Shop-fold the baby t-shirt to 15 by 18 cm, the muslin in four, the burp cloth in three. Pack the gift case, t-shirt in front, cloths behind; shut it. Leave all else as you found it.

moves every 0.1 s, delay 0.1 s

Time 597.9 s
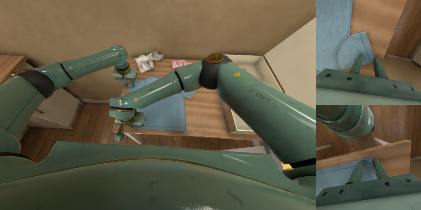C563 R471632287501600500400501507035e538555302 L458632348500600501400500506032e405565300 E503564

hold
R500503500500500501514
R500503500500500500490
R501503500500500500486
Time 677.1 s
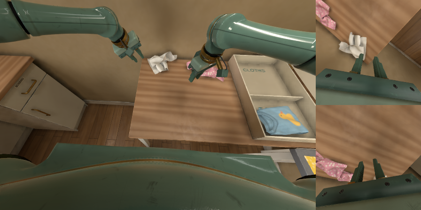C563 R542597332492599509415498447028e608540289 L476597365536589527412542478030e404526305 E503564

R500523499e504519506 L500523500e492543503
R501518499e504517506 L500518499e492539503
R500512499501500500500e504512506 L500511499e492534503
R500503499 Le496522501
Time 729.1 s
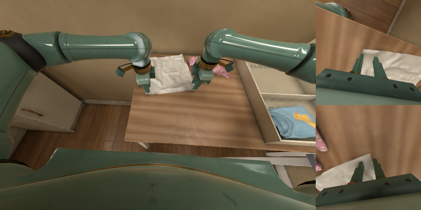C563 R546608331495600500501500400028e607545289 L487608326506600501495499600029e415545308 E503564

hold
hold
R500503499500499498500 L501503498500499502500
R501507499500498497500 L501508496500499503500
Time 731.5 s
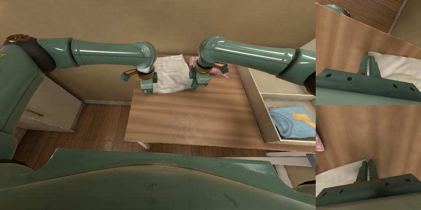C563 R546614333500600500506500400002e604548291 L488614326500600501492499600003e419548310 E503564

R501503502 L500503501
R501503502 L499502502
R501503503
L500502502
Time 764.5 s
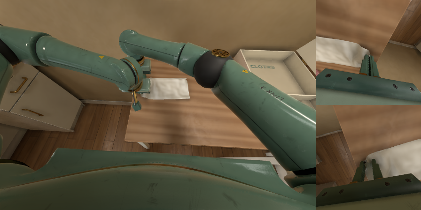C563 R479614343504600501600496494021e536551300 L480606320503594535400500507003e409537307 E503564

hold
R501504500500500499496
R501504500500500499490
R502504499500500500496
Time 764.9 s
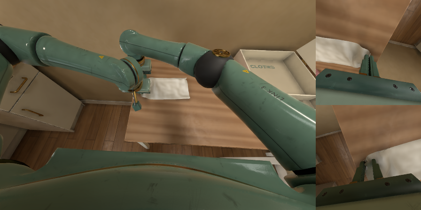C563 R480614343505600502600496494015e535551300 L480606320503594535400500507003e409537307 E503564

R502504499500500500493
R503504500500500500497
R502505499
R503505499
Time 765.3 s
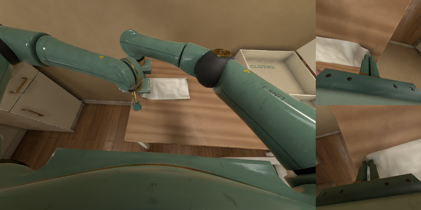C563 R480614343504600502600496494014e536551300 L480606320503594535400500507003e409537307 E503564

R504504499500500500493
R504504499499500500493
R503505499
R503505500
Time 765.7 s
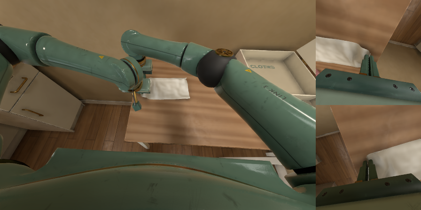C563 R481614343504600501600496494005e538551301 L480606320503594535400500507003e409537307 E503564

R504505500
hold
R504505499
hold
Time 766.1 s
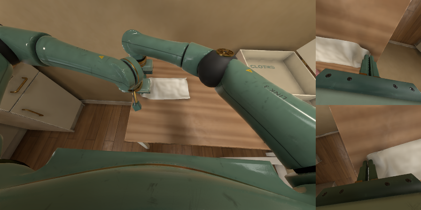C563 R481614343504600501600496494005e539551301 L480606320503594535400500507003e409537307 E503564

hold
hold
R502500500
R502496500499500501500
R502492501499500502495
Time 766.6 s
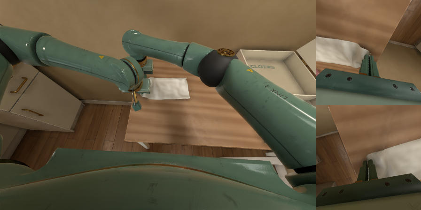C563 R482614343504600501600496494004e539551301 L480606320503594535400500507003e409537307 E503564

R501488500499500502500
R501488500
R502489500499500501500e505492503
R503490500498500502500e506492503
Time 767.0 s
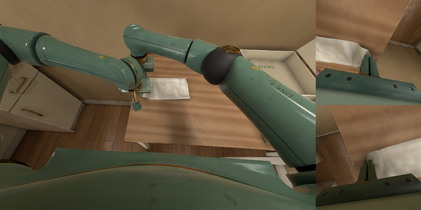C563 R482609343502600500600498494002e541548302 L480606320503594535400500507003e409537307 E503564

R504491500
R502494500
hold
R500499499
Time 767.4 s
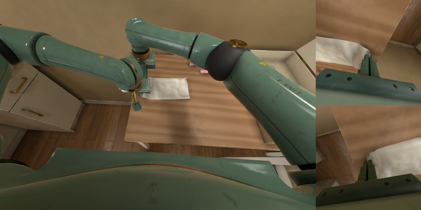C563 R483607343500600498600500494002e543547303 L480606320503594535400500507003e408537307 E503564

hold
hold
hold
hold
Le498506499
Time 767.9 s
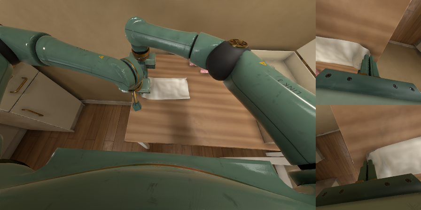C563 R483606343500600498600500494002e543547303 L480606320503594535400500507003e409537307 E503564

Le497514498
Le496517497
R502494500500500502500 L502493499500499501500
R505487500500500503500 L505486499500499503500
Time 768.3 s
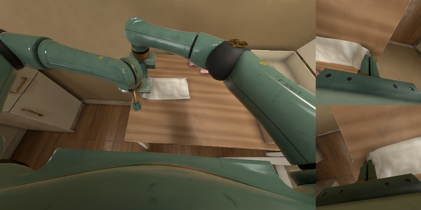C563 R483606343500600498600500494002e544546303 L480606320503594535400500507003e408541306 E503564

R508483499499500504500 L509481499500499504500
R509484499499500504500 L510482499499499504500
R510485500499500504500 L512483500499499504500
R512486500499500504500 L514484499499499504500
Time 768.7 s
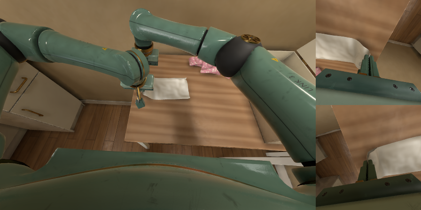C563 R487600343494600498600506494002e552544305 L483599320497594534400495505003e415534309 E503564

R514486499499499504500 L516485499500498504500
R516487499499499504500 L517486499500499503500
R517489499499499504500 L518487499499499503500e526489504
R518491500499500504500 L520489499499499503500e526491504
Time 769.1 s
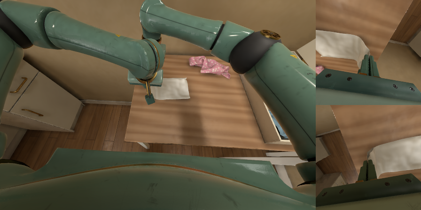C563 R493595343489599497599511495002e561543305 L489593320492594534401490503003e425528312 E503564

R519492499499500504500 L522490499500499504500e531489503
R520493499499500504500 L522493499500499504500e531490502
R521494499500499504500 L523494499500499504500e529493501
R521497499499499504500 L523496499500499503500e529496500
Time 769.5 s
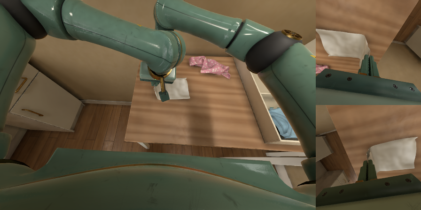C563 R501591343483598496598517495002e571543304 L498590320486593533401485502003e438524312 E503564

R522499499499500504500 L524498499500499503500
R522501499499500504500 L524500499500499503500
R522502500500499504500 L524502499500499504500
R521504500499499504500 L524503499500499504500
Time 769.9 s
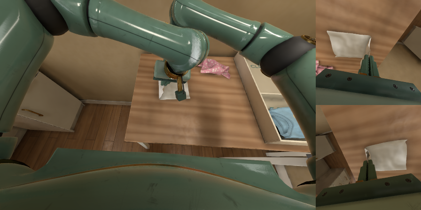C563 R510591343477597495597523496002e581546302 L508589319481593532402480500003e451522311 E503564

R521506499499500504500 L523506499500499503500
R521507499499500504500 L522508499500499503500
R520509499500499504500 L522510499499499503500e527515494
R519510499500499504500 L522510499500499503500e526517493
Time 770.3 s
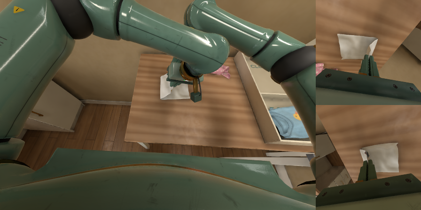C563 R519594343472596494596528496002e590550298 L518592319475592531403474499003e464525309 E503564

R517512499500500504500 L520512499500499503500e525516492
R516512499499500504500 L517514499500499503500
R515514499499500504500 L516515499500499503500
R513515500500500504500 L515516500500499504500
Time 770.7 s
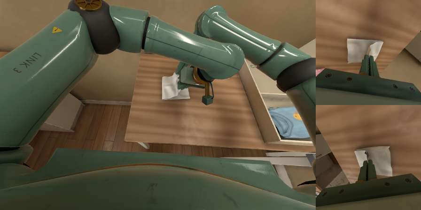C563 R526599343466594493594533497002e596554294 L526598319470591529405469497003e474532305 E503564

R511515500500500504500 L513517500500499504500
R510516499500500504500 L511517499500500503500e517522490
R508517499500499504500 L509517498500500503500e510545490
R506516499500499503500 L506517498500500503500e504570485
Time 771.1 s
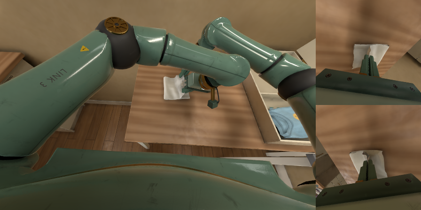C563 R530606343461592493592539497002e599560291 L531605319465589529407464496003e481543301 E503564

R504510500500500502500 L501513500e501557486
Le499527492
hold
hold
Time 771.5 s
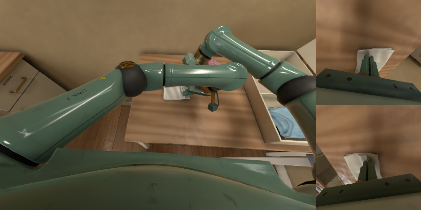C563 R532610343459591493591541497002e599561289 L532609319463588529407462496003e481557297 E503564

L500500500500499500500
hold
R500499499500500499514 L501499499500500499515
R502498499500500497507 L503498499500501497507
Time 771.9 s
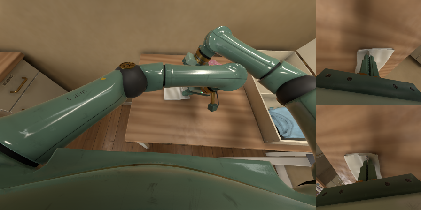C563 R532610343459591493591541497002e599561289 L532609319463588528407462495004e481557297 E503564

R504497500500500494509 L505497499500501495500e496497504
R504497500499499493500 L505497499499500494500e494495506
R504497499499499493509 L504497500499500494516e493497506
R505497499500500494500 L504497500499501493500e492500505
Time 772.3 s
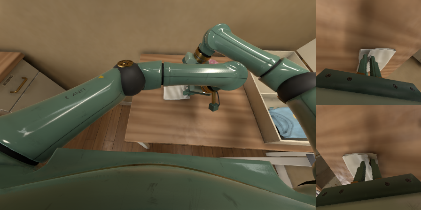C563 R533609343466594492594534497026e598558291 L534608319469591528405469496010e479556299 E503564

R504498499500500492500 L504498499500502491500e487505505
R504499499499499486500 L504500498499502487500e479512507
R504501499498499482500 L504502499499502483500
R505502500499499480500 L504503500498503481500
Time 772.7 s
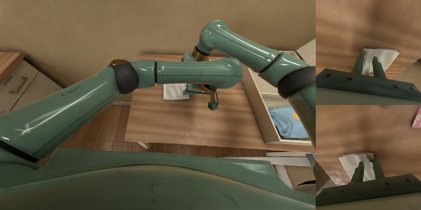C563 R535608342481598491598519498026e594554295 L536608319484595528401484499026e471560301 E503564

R508501500499499483500 L507502499499503483500
R513500498499499488500 L511501499499501488500
R517500498500499492500 L515501499500501492500
R520501499500499494500 L518501498500501494500
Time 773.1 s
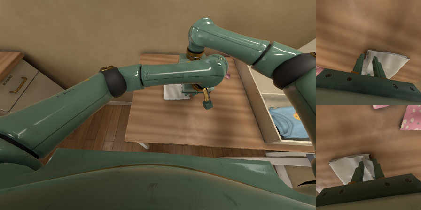C563 R539609342502599489600498499026e591550298 L540608319505596526400505502026e466566301 E503564

R516498499500500495500 L514498497500501495500
R508491501500500498500 L506492496499500496500
R502485503 L499487495499500497500
R500482503500500501500 L497485495499501497500
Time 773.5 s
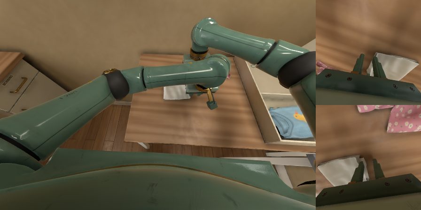C563 R544607342507599489600493499026e592548297 L544607318512596525401511502026e466566301 E503564

R500483503500500502500 L497485494
R500483503 L498485494499500498500
R500486503500500501500 L498488495499500498500
R500492501
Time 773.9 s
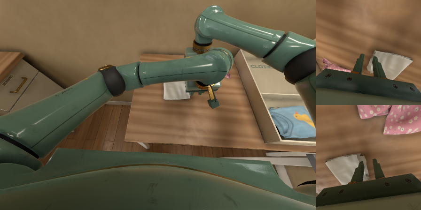C563 R545601344505599490600495499026e593545298 L543601316515596524401514503026e464564302 E503564

L499498499
hold
hold
hold
R498499499501500501500 L482497497499503501500
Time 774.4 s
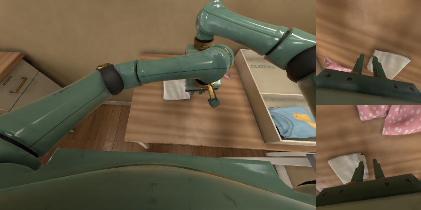C563 R545599344505599489600495499026e593544298 L543600315516596524401516503026e464564303 E503564

R496498498501500502500 L465495493498506502500e469502508
R494498498502500502500 L455494492498508503500e461501509
R494498498502500502500 L455494491497508503500e460498508
R496498498502501502500 L455494492497508504500e460495507
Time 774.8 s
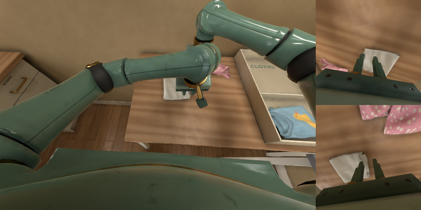C563 R543599344503600491600497499026e593544297 L531598313515596521401514510026e453564306 E503564

R496498498502500502500 L455494492497508504500e460494505
R495498498502500501500 L455494492497508504500e460493503
R495498499502500501500 L454494492497508504500e459493501
L455495496497509504500e459495497
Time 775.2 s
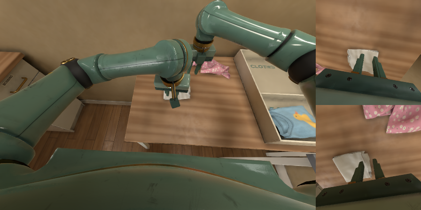C563 R541598343501600494600499499026e594545297 L510596310513598516403509522026e432562308 E503564

L455496500497511504500e459497494
L454497502498512504500e458498491
R500500499 L453498502498512504500e458498489
L454497502498512504500e460497486
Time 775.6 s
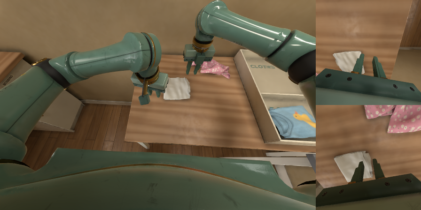C563 R541598343500600495600500499026e594545297 L492594310511599511407506537026e415561304 E503564

L454497502498512504500e461497484
L454497502498512504500e462496482
L457497502498511504500e466496482
L472498501498508503500
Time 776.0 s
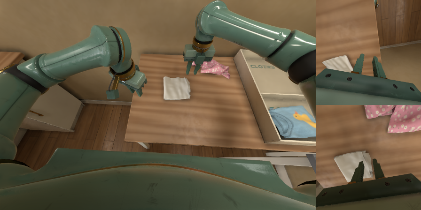C563 R541598343500600495600500499026e594545297 L476593311508599508413503550026e403560299 E503564

hold
L499500500
hold
R497500498500500500505
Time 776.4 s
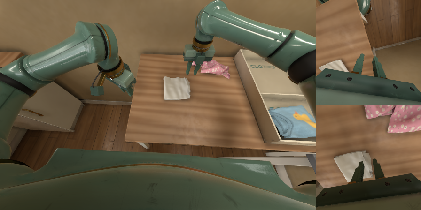C563 R541598343500600495600500499026e594545297 L469593311506600505417502556026e397560296 E503564

R485502494501500498500
R472504490503500496507
R464505487504500495500
R462505486503500495500
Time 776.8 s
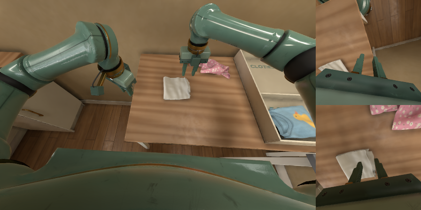C563 R533599340503600497600496499036e588545300 L469593311506600505417502556026e397560296 E503564

R464507486502500495500
R465510486501500494500
R465511485500501494500
R467510485500501495500
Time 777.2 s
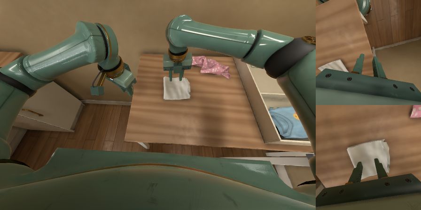C563 R520603336511599500599489498036e579545303 L469593311506600505417502556026e398560296 E503564

R480506490500501497500
R493502496
hold
hold
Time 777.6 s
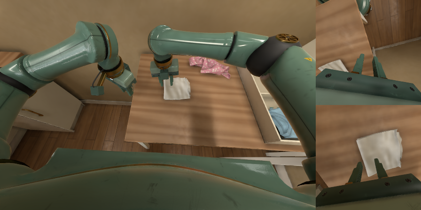C563 R511606332516599499599484497036e569545305 L469593311506600505417502556026e398560296 E503564

R500511500500500504500
R501521499500500507500
R502519499500500506500
R501511500
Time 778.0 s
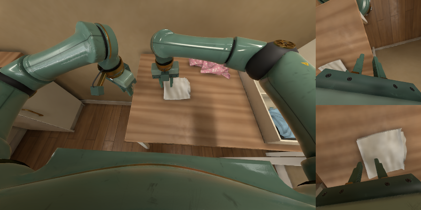C563 R511611332510599499599490497036e572551303 L469593311506600505417502556026e398560296 E503564

R499507500
R500506499
R501504499
hold
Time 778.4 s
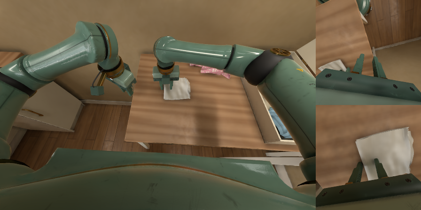C563 R511614332509600499600491497036e572552303 L469593311506600506417502556026e398560296 E503564

hold
R501503499500500498496
R502502499500500497492
R503502499499500496500
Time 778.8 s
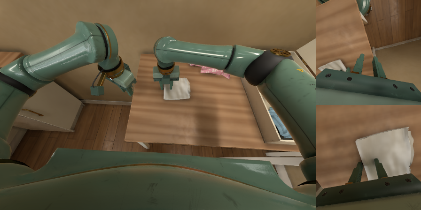C563 R511614332509600500600491497028e572552303 L469593311506600505417502556026e398560296 E503564

R504502499499500496494 L500499500
R505503499500500496500
R505503499500500496496
R506503499499500496500
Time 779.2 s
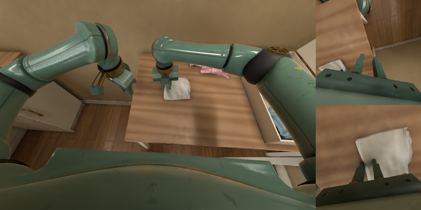C563 R512614332513599500599487497019e571551303 L469593311506600505417502556026e398560296 E503564

R506503500499500496495
R506503500499500495500
R506503500500500495495
R506503499500500495500
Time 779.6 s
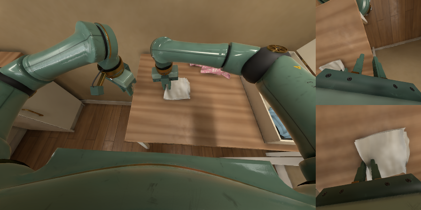C563 R512614332517599499598483497011e569550304 L469593311506600506417502556026e398560296 E503564

R506503499500500496497
R506503499499500496500
R506503500499500496497
R506503500499501495500
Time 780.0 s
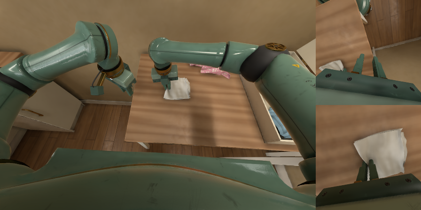C563 R513613332521598499598479498004e568549304 L469593311506600506417502556026e398560296 E503564

R504503499500501496500
R504503499500500496500
hold
R504503499500500498490
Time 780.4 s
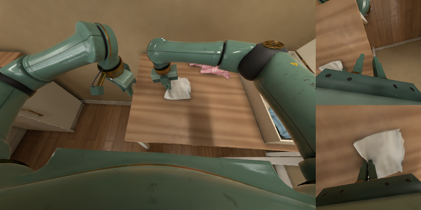C563 R514613332526597499597474497004e566548304 L469593311506600506417502556026e398560296 E503564

hold
hold
hold
hold
R503495499499500497500
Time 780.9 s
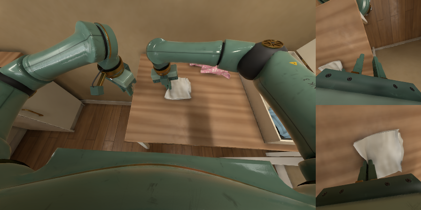C563 R515613332527596499596473497003e565548304 L468593311506600506417502556026e398560296 E503564

R504486500499500494500
R503480500499500493500
R503477500500500493500
R507475501501500493500
